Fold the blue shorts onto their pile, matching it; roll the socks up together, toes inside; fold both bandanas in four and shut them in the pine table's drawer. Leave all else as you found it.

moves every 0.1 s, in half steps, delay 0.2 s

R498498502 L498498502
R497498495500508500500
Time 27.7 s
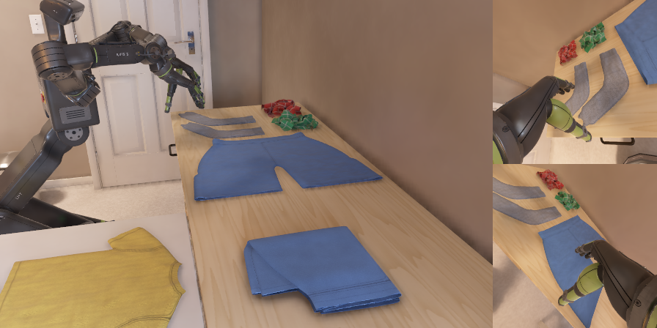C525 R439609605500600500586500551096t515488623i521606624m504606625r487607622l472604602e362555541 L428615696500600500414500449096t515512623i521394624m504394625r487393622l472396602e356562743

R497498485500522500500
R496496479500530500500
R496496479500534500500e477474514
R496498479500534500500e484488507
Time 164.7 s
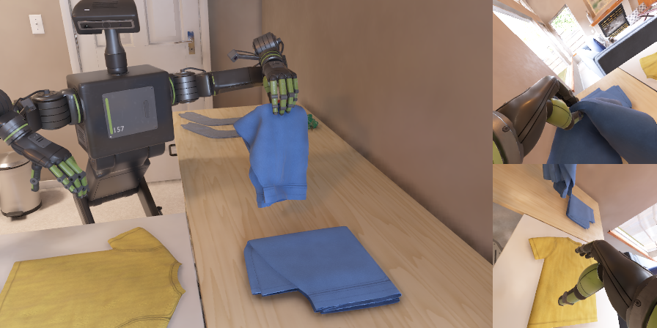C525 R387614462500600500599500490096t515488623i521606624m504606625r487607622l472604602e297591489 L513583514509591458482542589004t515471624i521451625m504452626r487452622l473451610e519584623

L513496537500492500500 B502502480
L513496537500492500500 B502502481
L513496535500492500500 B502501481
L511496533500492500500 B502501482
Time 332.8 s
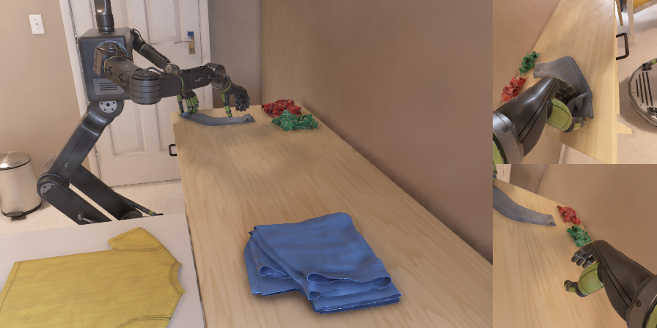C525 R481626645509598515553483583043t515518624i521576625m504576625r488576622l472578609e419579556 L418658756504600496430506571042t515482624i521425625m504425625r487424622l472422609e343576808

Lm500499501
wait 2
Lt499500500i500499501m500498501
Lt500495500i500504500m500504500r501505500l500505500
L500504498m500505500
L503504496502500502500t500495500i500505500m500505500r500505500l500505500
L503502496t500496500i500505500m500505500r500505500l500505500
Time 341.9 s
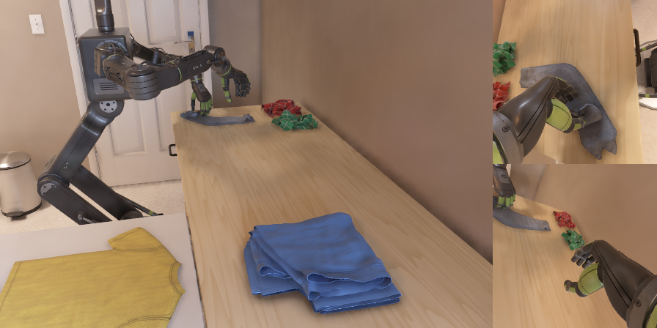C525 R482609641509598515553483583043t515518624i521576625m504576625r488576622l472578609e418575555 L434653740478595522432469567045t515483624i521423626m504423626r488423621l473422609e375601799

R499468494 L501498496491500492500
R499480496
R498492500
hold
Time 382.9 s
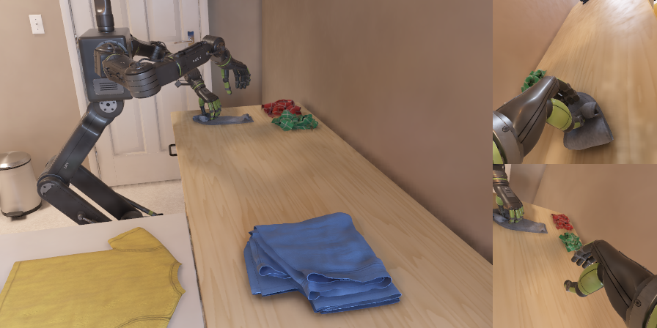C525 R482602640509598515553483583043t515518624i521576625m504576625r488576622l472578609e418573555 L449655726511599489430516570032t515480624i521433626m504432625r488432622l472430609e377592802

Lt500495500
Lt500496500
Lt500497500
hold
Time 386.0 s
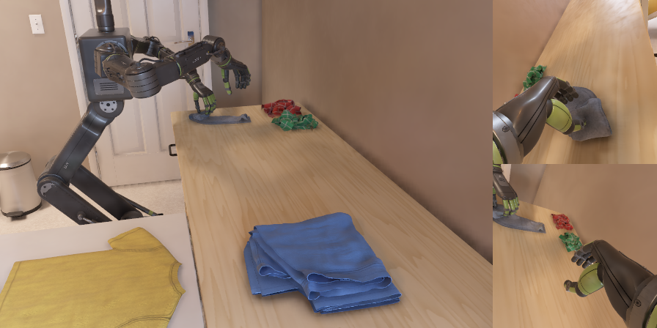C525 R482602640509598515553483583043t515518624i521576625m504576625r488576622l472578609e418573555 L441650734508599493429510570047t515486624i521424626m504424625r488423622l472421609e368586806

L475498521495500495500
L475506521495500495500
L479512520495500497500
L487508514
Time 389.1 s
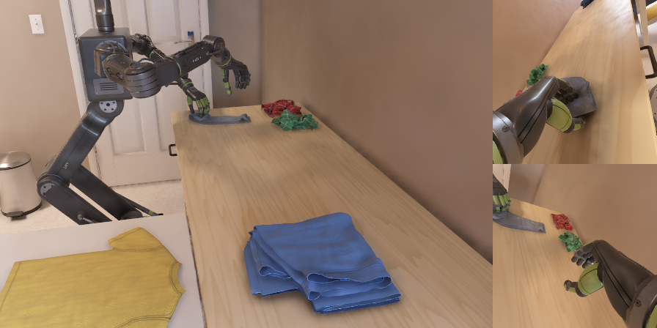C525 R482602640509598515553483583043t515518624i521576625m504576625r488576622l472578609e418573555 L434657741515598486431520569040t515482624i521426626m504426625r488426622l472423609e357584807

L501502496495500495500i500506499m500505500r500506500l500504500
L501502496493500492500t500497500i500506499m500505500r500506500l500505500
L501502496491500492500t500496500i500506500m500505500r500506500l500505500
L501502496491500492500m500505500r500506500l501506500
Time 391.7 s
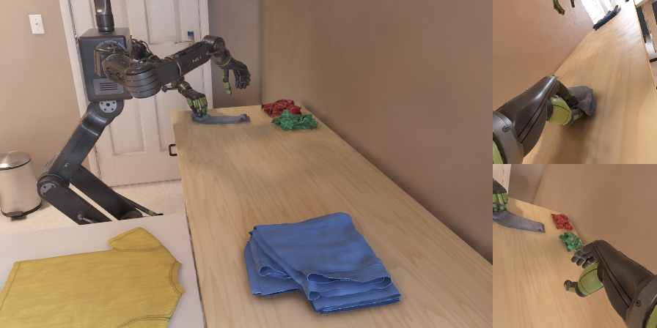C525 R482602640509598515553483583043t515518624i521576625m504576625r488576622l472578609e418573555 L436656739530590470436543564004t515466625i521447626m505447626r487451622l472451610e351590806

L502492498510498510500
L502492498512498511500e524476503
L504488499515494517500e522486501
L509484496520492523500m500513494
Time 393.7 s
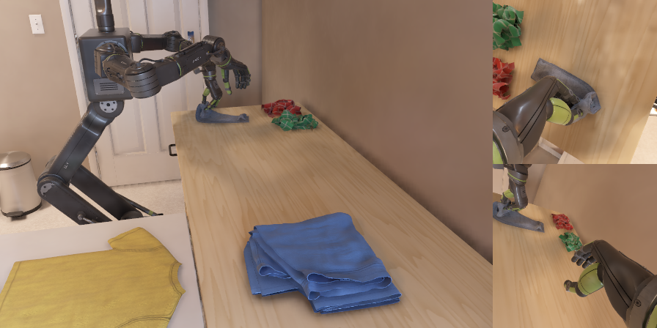C525 R482602640509598515553483583043t515518624i521576625m504576625r488576622l472578609e418573555 L445646735451584522424446537003t515466625i521448626m503449626r487452622l472451610e402579791

L513498497513484525500
L513500499511484525500
L513502499509484526500
L513504499508484528500e536498452
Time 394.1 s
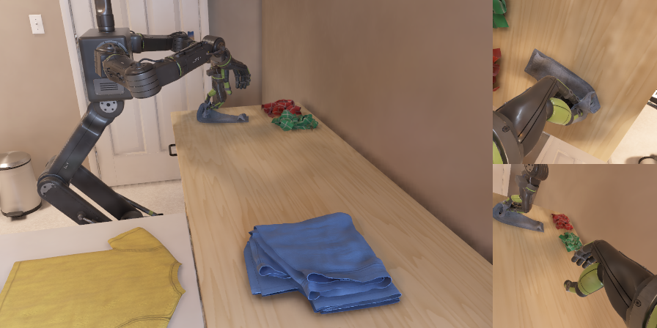C525 R482602640509598515553483583043t515518624i521576625m504576625r488576622l472578609e418573555 L448645734433571522433429523003t515466625i521448626m503449626r487452622l472451610e411580782

L510506500508484528500
L512506500506484528500
L510508500504484527500
L506508501505484526500
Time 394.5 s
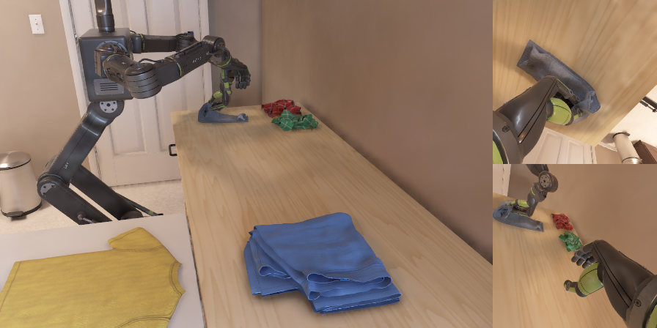C525 R482602640509598515553483583043t515518624i521576625m504576625r488576622l472578609e418573555 L450646733417554517448416511003t515466625i521448626m503449626r487452622l472451610e419580773

L502504500503490515500
hold
hold
hold
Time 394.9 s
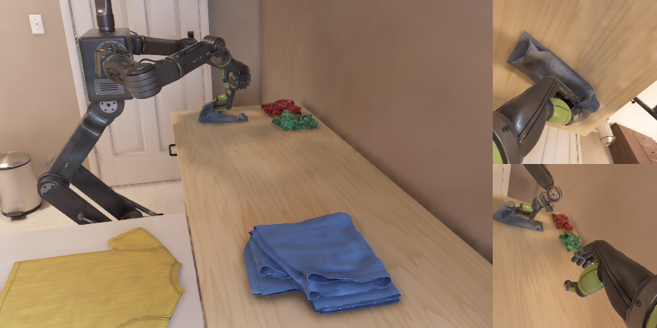C525 R482602640509598515553483583043t515518624i521576625m504576625r488576622l472578609e418573555 L452647733408538509463407504002t515466625i521448626m503449626r487452622l472451610e423585764

hold
hold
L499498504
hold
L497498504500500502500
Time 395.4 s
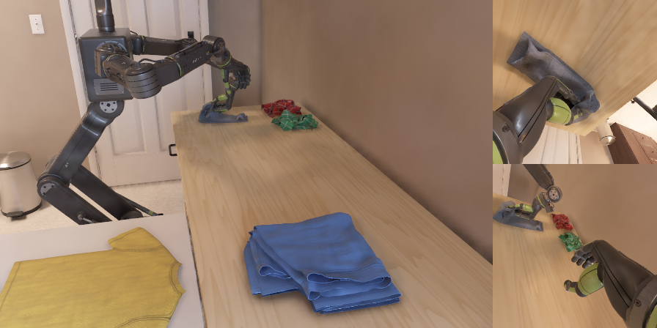C525 R482602640509598515553483583043t515518624i521576625m504576625r488576622l472578609e418573555 L452647733408538509462407504002t515466625i521448626m503449626r487452622l472451610e423585764

hold
hold
hold
L500504498500496488500
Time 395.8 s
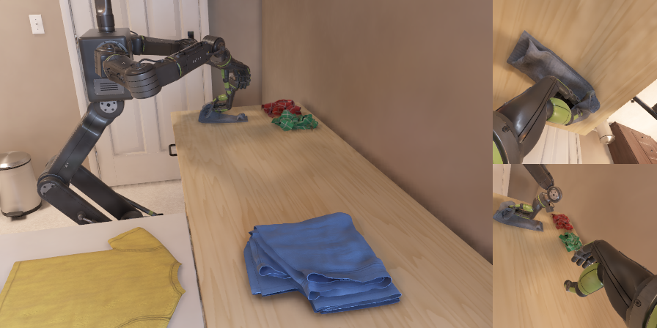C525 R482602640509598515553483583043t515518624i521576625m504576625r488576622l472578609e418573555 L452647733408537509463407504002t515466625i521448626m503449626r487452622l472451610e423585764

L504510499499492475500
L506510501500488469500
L504510501498488469500
L504508501498490469500e475486540
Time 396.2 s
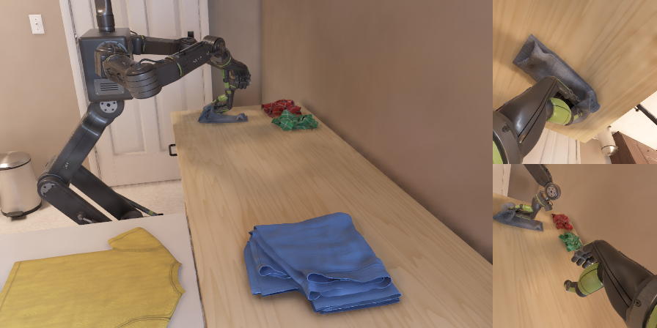C525 R482602640509598515553483583043t515518624i521576625m504576625r488576622l472578609e418573555 L453649733412547506453412502002t515466625i521448626m503449626r487452622l472451610e421584768

L504508501500490469500
L504506503500492469500
L502508502500494469500
L501504504501494467500
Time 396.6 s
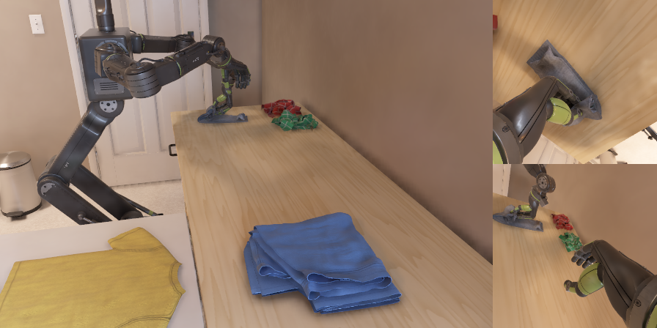C525 R482602640509598515553483583043t515518624i521576625m504576625r488576622l472578609e418573555 L455652732425566499434425498002t515466625i521448626m503449626r487452621l472451610e416581776

L499504504501494467500
L498504502500496469500
L498504502502498470500
L496504501503500468500
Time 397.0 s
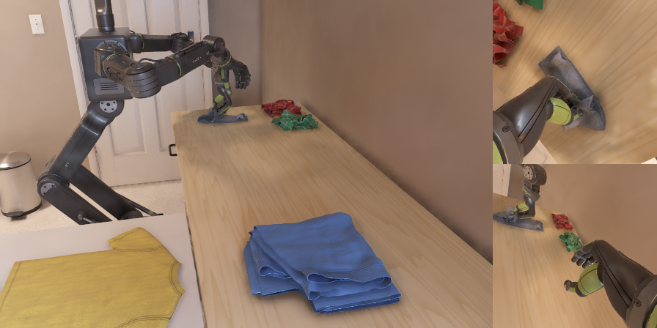C525 R482602640509598515553483583043t515518624i521576625m504576625r488576622l472578609e418573555 L456654733443582497418443495002t515465625i521447626m503448626r487452621l472451610e410580784

L496502501502502470500
L496502501500500482500
L498500502
L500500502500500498500
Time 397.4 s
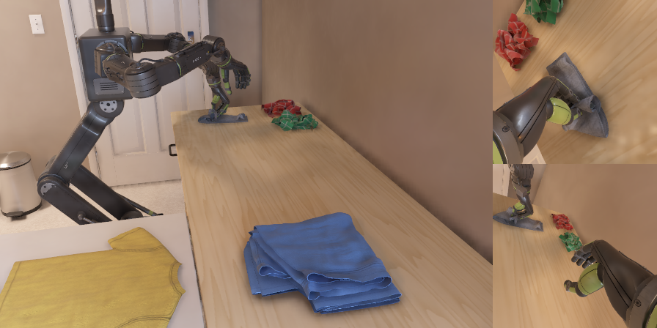C525 R482602640509598515553483583043t515518624i521576625m504576625r488576622l472578609e418573555 L456655733462592498408462495002t515465625i521447626m503448627r487452622l472451610e404581789

hold
hold
hold
hold
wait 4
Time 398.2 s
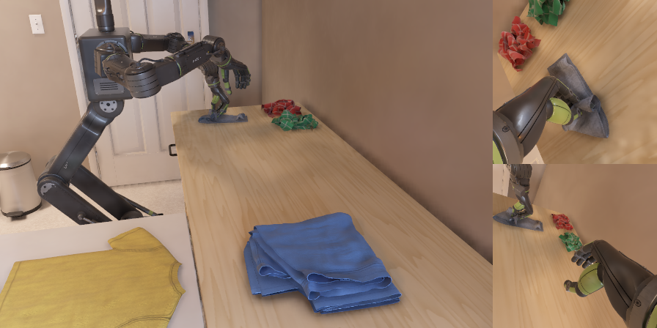C525 R482602640509598515553483583043t515518624i521576625m504576625r488576622l472578609e418573555 L456655733463593498407463494002t515465625i521447626m503448627r487452622l472451610e404581790

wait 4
L496502501500500488500t505462481e492498507
L496504501501500474500t503471488i498516493m501506496r500495501l499495500
L498502502503500468500t501494497i500495500m501492498r500489501l498485501
L500500502503500466500t500513500i501484499m501484499r499479501l499479500
L504500501501500467500t501517500i502483499m501481500r500480500l501480499
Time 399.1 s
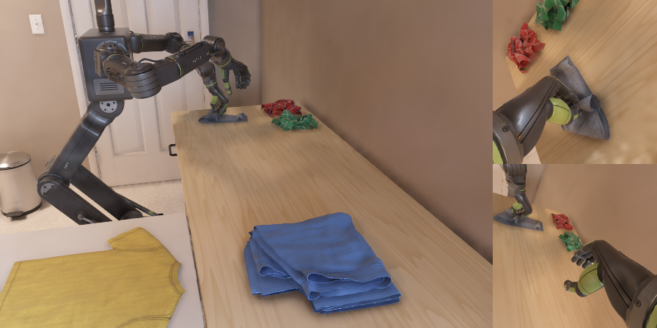C525 R482602640509598515553483583043t515518624i521576625m504576625r488576622l472578609e418573555 L457655733474597499404474494003t514464625i519446627m503447627r487449622l472449610e402581791

L504498501500500471500t500518500i501484498m501485499r501487499l502488499
L504496501501500476500t500512499i500493499m500494499r501494499l502494499
L504494499503500478500t500508500i500499500l501498500
L506496499502500482500m500502500
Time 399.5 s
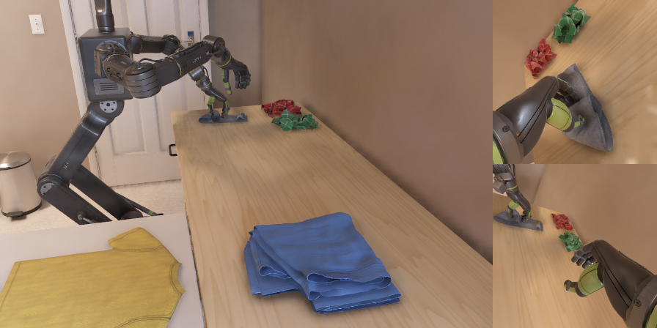C525 R482602640509598515553483583043t515518624i521576625m504576625r488576622l472578609e418573555 L459655733496600500400496494038t515480624i521427625m504426625r487428622l472426609e397584794

L506496501501500486500t500502500
L506498501500500490500t501499500
L504498501499500494500t501497500
L502498500t501495500
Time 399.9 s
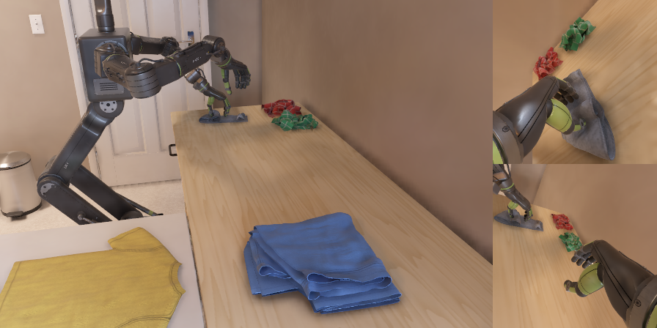C525 R482602640509598515553483583043t515518624i521576625m504576625r488576622l472578609e418573555 L461654733508600501401508494043t515486624i521427625m504428625r487427622l473425609e395587795

L500498500500500498500t500495500e504494499
Lt500495500
Lt500496501
Lt500496501
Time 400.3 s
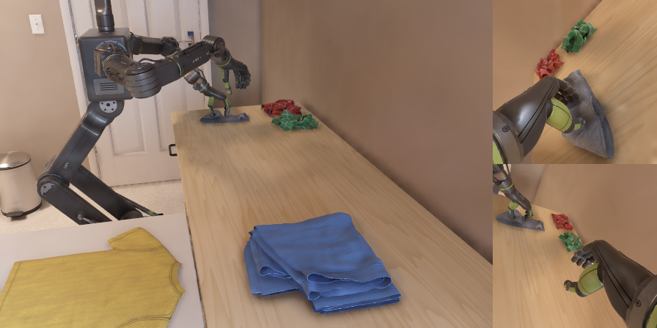C525 R482602640509598515553483583043t515518624i521576625m504576625r488576622l472578609e418573555 L461654733510599501401510494039t515482624i521427625m504428625r487427622l473425609e395587795

L498500502
hold
L498502502
hold
Lt500500499
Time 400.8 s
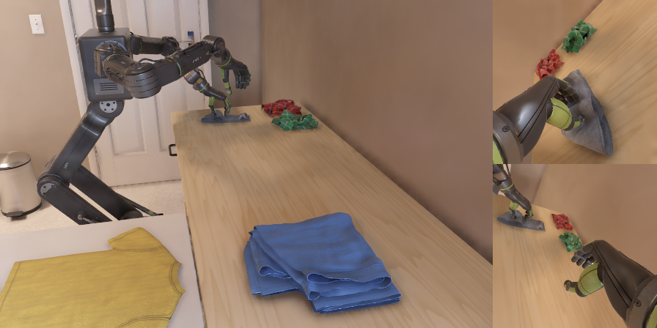C525 R482602640509598515553483583043t515518624i521576625m504576625r488576622l472578609e418573555 L461654733510599501401510494035t515478625i521427625m504428625r487427622l473425609e395586795

hold
hold
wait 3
L496484499499500496500t500507500i500494500m500493500r500494500l500494500
L494472501499500494500t500516500i500487500m500487500r500487500l500487500
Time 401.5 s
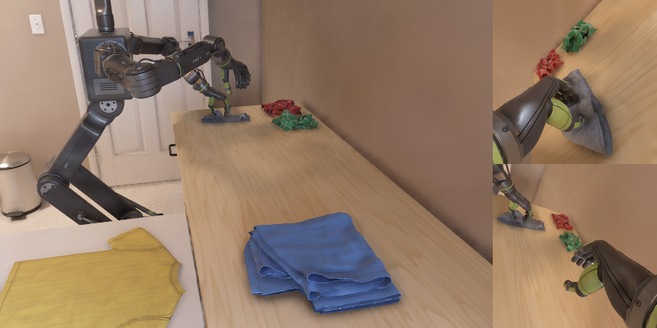C525 R482602640509598515553483583043t515518624i521576625m504576625r488576622l472578609e418573555 L461655733510599501401510494036t515478624i521427625m504428625r487427622l473425609e395586795

L489466502500500492500t500518500
L487468501500502492500t500509500
L482470498500506492500t500501500
L478474499501508494500
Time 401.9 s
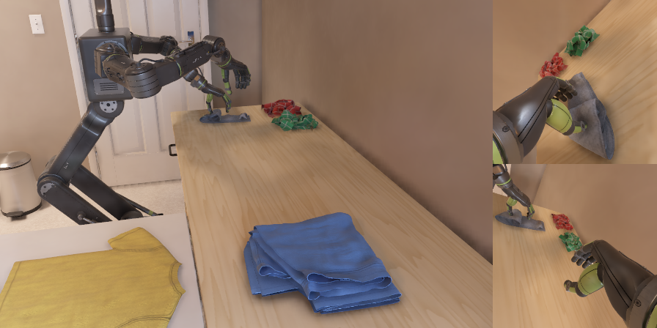C525 R482602640509598515553483583043t515518624i521576625m504576625r488576622l472578609e418573555 L460649733515599501401515494063t515494624i521415625m504416625r487415622l472413609e393585796

L474478499501510494500t500498500
L471480500499510494500
L467486499499512494500
L467490501499514494500
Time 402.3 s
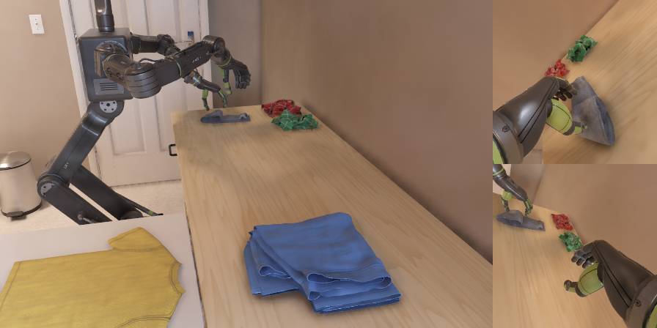C525 R482602640509598515553483583043t515518624i521576625m504576625r488576622l472578609e418573555 L456644733519598500402519500063t515492624i521415625m504415625r487414622l472412609e389584799

L467496503499516496500
L468498506499516496500
L479498504498510498500
L491498502500504500500
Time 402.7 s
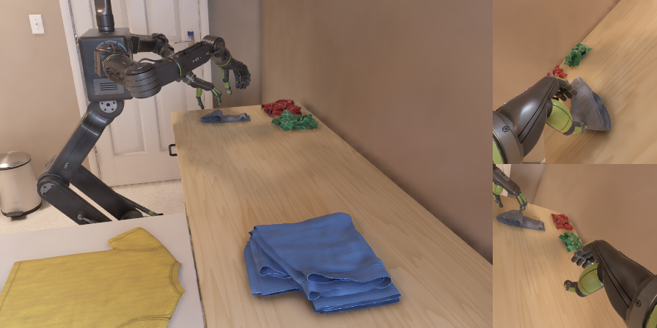C525 R482602640509598515553483583043t515518624i521576625m504576625r488576622l472578609e418573555 L448643733524597497404524512062t515492624i521415625m504415625r487414622l472412609e378583803

hold
hold
hold
hold
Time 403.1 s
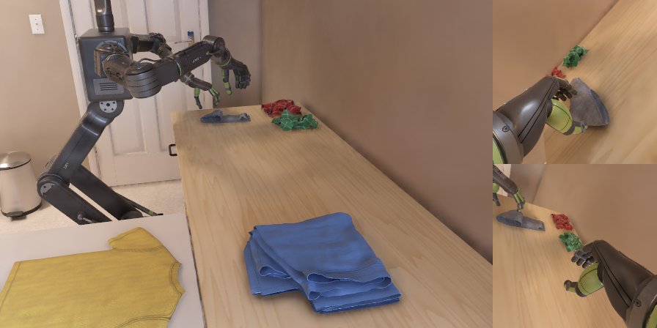C525 R482602640509598515553483583043t515518624i521576625m504576625r488576622l472578609e418573555 L447643733524597497404524514062t515492624i521415625m504415625r487414622l472412609e377582804

hold
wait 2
L500508500500494498500t500505500i500495500m500495500r500495500l500497499e509504498
L500518502498490498500e514508493
L500522502498488498500e514516491
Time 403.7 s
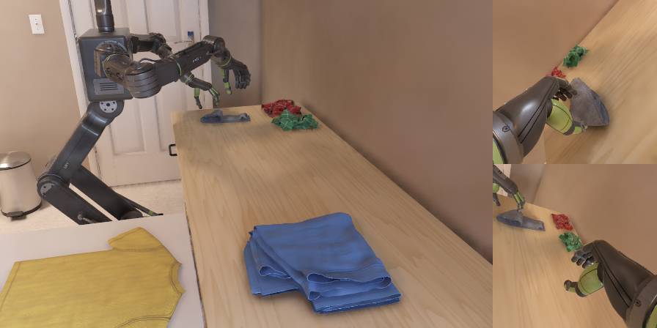C525 R482602640509598515553483583043t515518624i521576625m504576625r488576622l472578609e418573555 L448643733524597497404524513063t515492624i521414625m504415625r487414622l472412609e377582804

L500522502500490498500
L500522500500494498500
L498522500
L498524500
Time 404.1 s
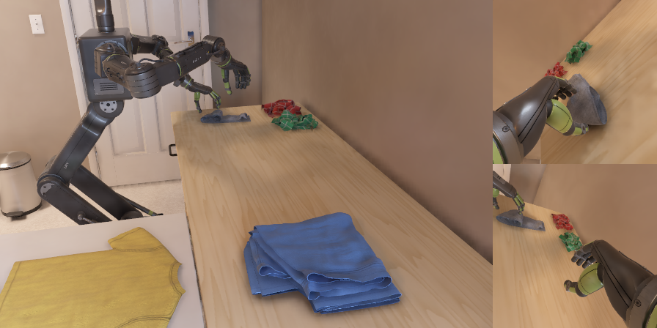C525 R482602640509598515553483583043t515518624i521576625m504576625r488576622l472578609e418573555 L448648733526597498403526505072t515497624i521410625m504410625r487409622l472409608e380585803

L500524500
L500522500
L498520500
L498512500
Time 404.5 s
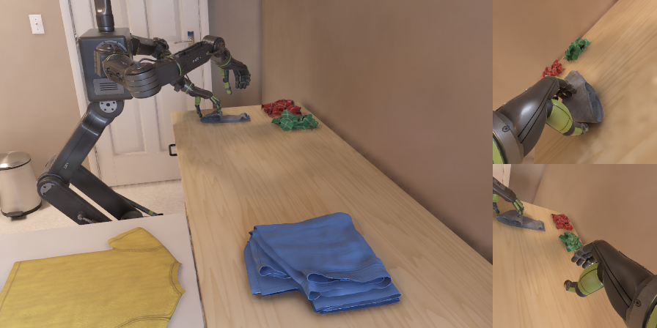C525 R482602640509598515553483583043t515518624i521576625m504576625r488576622l472578609e418573555 L448653733526597498404526505072t515497624i521410625m504410625r487409622l472409608e380589802

hold
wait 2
L502500500t500493500i500505500m500505500r500505500l500505501
L504502501500500498500l500508501
L506502501t500494500i500505500m500505500r500505500
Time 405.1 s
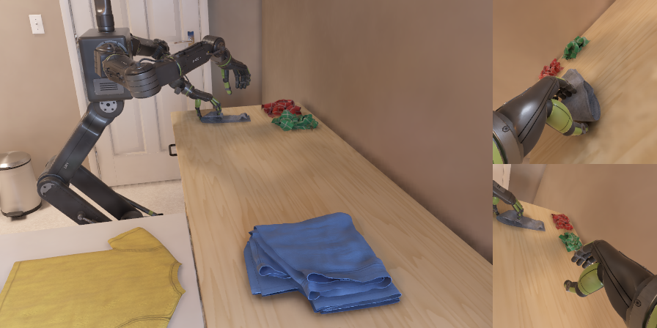C525 R482602640509598515553483583043t515518624i521576625m504576625r488576622l472578609e418573555 L448656733526597498404526505072t515497624i521410625m504410625r487409622l472409608e381590801

L506502501t500495500i500505500m500505500r500505500l500505500
L504500499t500495500i500505500m500505500r500505500l500504500
L504500499i500505500m500505500r500505500l500504500
L504500501500500498500t500496500i500505500m500505500r500505500l500504500
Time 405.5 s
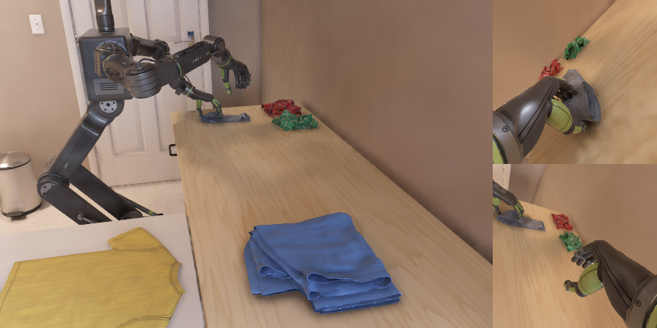C525 R482602640509598515553483583043t515518624i521576625m504576625r488576622l472578609e418573555 L450656733527596498404527505059t515490624i521415625m504416625r487415622l472418609e381591801

L504500501501500496500t500496500i500505500m500505500r500505500l500504500
L504500501499500494500t500496500i500505500m500504500r500505500l500504500
L504500499500500492500t500496500i500505500m500504500r500505500l500504500
L504500501500500490500t500496500i500505500m500504500r500505500l500505500
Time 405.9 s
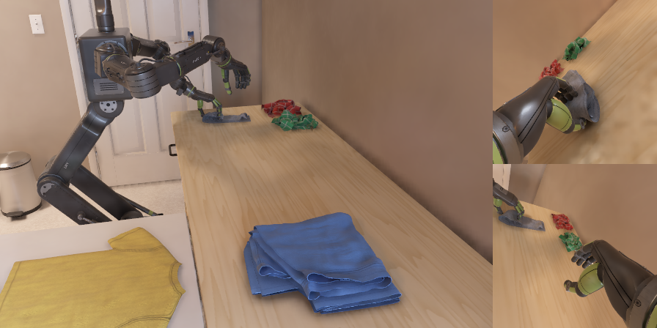C525 R482602640509598515553483583043t515518624i521576625m504576625r488576622l472578609e418573555 L451656733529596499404529505047t515484624i521422625m504423625r487422622l472424609e382592800

L502500500500500490500t500496500i500505500m500504500r500505500l500505500
L504500501499500487500t500496500i500505500m500504500r500505500l500505500
L504502501499500485500t500496500i500506500m500504500r500505500l500505500
L504502501499500484500t500496500i500506500m500504500r500506500l500505500
